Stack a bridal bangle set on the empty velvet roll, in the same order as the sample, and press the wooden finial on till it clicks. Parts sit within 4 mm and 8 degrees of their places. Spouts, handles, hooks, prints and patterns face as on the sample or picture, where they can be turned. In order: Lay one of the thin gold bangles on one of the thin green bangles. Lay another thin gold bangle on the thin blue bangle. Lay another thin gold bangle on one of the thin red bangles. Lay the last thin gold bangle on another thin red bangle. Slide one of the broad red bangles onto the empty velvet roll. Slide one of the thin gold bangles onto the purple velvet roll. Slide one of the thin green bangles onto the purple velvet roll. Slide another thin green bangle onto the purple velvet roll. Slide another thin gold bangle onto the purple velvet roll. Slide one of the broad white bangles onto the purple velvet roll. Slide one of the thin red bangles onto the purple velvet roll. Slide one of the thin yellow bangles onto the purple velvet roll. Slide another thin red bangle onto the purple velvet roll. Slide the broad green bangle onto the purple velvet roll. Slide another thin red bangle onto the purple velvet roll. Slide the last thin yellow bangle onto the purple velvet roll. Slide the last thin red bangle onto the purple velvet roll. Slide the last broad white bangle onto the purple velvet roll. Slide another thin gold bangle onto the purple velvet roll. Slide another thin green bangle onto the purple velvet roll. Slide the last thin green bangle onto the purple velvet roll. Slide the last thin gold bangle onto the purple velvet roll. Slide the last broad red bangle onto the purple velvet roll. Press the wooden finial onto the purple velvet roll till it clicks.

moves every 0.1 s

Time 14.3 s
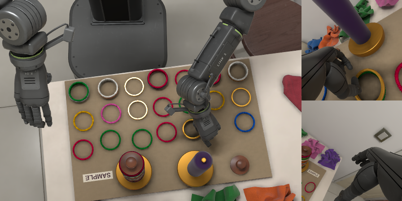C576 R452725308500600500501500400081t513490603i518589604m503590605r489590602l476588586e389678375 L545834310501600499449501586011t514478591i515445592m505463557r492466551l482467546e569772395

L542499531500495500500m500500504r500500502l500500501
L548506535501493500500m500500503r500500502
L551505536501492500500m500500502r500500502l501500501
L553500536500492500500r500500502l501500503
L551497534500493500500l500500501e527475527
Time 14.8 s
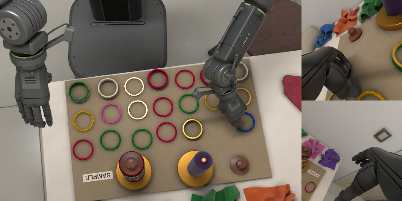C576 R452725308500600500501500400081t513490603i518589604m503590605r489590602l476588586e389678375 L567835325500600499440501580013t515479591i515443592m505463562r492467554l482467548e583765409

L547498532500494500500l500500501e523475523
L535505523500495499500l500500501e514484515
L522510514l500500502e505495508
L510510506
hold
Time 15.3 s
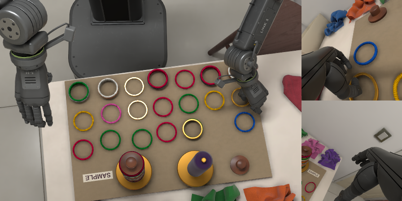C576 R452725308500600500501500400081t513490603i518589604m503590605r489590602l476588586e389678375 L581837334501600499435501576013t515479591i514443592m505463562r492467555l482467550e589759416

hold
L499499502500500500500
hold
L499500501t500497500i500503500
L499506501t500495500i500505500
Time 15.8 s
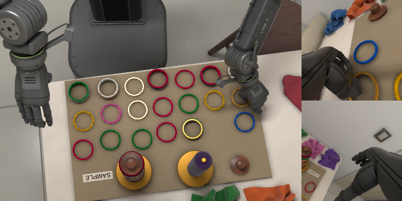C576 R452725308500600500501500400081t513490603i518589604m503590605r489590602l476588586e389678375 L582838334501600499435501576012t515478591i514443592m505463562r492467555l482467550e589759416

L499511501i500505500
L499509502i501505500
Lt500498500i501505500
Li501505500
Lt500498500i500505500
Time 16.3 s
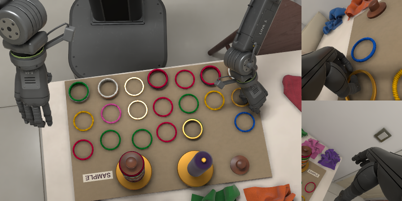C576 R452725308500600500501500400081t513490603i518589604m503590605r489590602l476588586e389678375 L582841334501600499435501576004t515473591i516451592m505463562r492467555l482467550e588761416

Lt500497500i500505500
Lt500497500i500504500
Lt500496500i501504500
Lt500496500i500504500
Lt500501500i500501500
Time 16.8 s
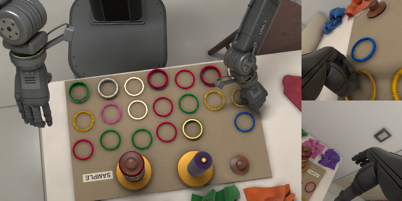C576 R452725308500600500501500400081t513490603i518589604m503590605r489590602l476588586e389678375 L582841334501600499435501576000t515470591i516455591m505463562r492467555l482467550e588761416

Lt500498499i500502499l501500499
L499499501t501497498i501503498m500500497r500500498l501500498
L499496500
L499487495t501496498r500500497l500500498
L498479489i500503499m500500497l500500498
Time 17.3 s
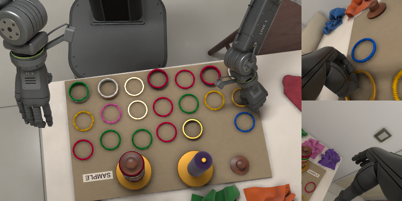C576 R452725308500600500501500400081t513490603i518589604m503590605r489590602l476588586e389678375 L582839333501600499435501576000t515470590i516456591m505463559r492467553l482467548e588760416

L499478480r500500498l500500498
L500483472i500504498m500500497r500500498l500500498
L502493465t500496499m500500497r500500498
L504502462
L504510468500500500500r499499499l500499498
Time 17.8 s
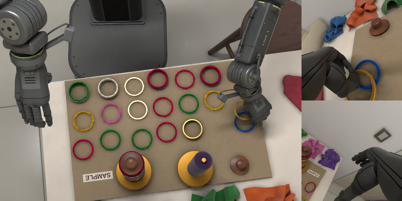C576 R452725308500600500501500400081t513490603i518589604m503590605r489590602l476588586e389678375 L582834320501600500435501576000t515469590i516456591m505463555r492467550l482467546e584762408

L503514478
L501510489
Lr500499499
hold
hold
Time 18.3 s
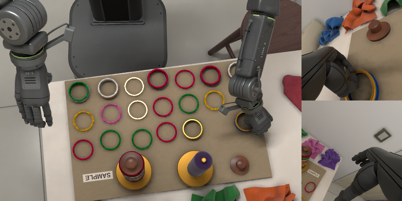C576 R452725308500600500501500400081t513490603i518589604m503590605r489590602l476588586e389678375 L583838314501600500435501576000t515469590i516456591m505463554r492465549l482466544e579766402

L499500501
Lt500497499i500503499r500499500
L499500501t500499500i500501500r500499500
L499500501t500501500i500499500r500501500
Lt500502500r500501500
